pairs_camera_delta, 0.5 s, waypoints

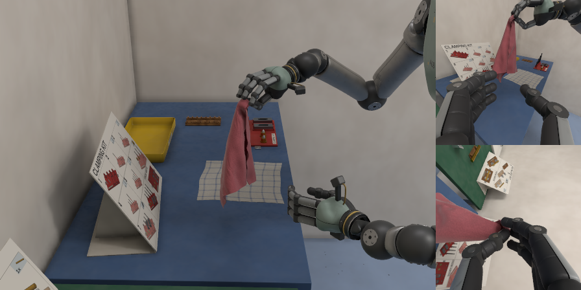R 78 -123 1297, -75 45 -49, -7 -78 -62, 0, tips 0 -7 143, 23 -2 144, 0 9 148, -23 3 144. L 200 118 1149, -51 -29 81, 86 -22 47, 39, tips 0 30 145, 23 -28 146, 0 -28 146, -23 -28 146. Base. Camera 1699, -2 -90 -43

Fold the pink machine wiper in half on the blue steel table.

R: position x=+33 y=-5 z=-13 rotation rx=+3.1 ry=-12.9 rz=-15.6 thumb thumb_x=+0 thumb_y=+7 thumb_z=-3 index index_x=+0 index_y=+0 index_z=+0 middle middle_x=+0 middle_y=-11 middle_z=-4 ring ring_x=+0 ring_y=+0 ring_z=+0 | L: position x=-6 y=+11 z=-38 rotation rx=-0.1 ry=+8.0 rz=+2.5 grip=+1 thumb thumb_x=+0 thumb_y=+0 thumb_z=+0 index index_x=+0 index_y=+0 index_z=+0 middle middle_x=+0 middle_y=+1 middle_z=-1 ring ring_x=+0 ring_y=+0 ring_z=+0 | base forward=+0 left=+0 turn_left=+0.0
